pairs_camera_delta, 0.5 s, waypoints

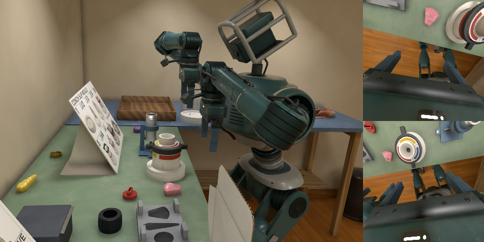R 18 -72 1068, -5 96 27, -17 -28 95, 110. L 83 59 911, -6 96 29, -14 -29 95, 110. Base. Camera 482, 5 -96 -27

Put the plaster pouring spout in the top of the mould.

done
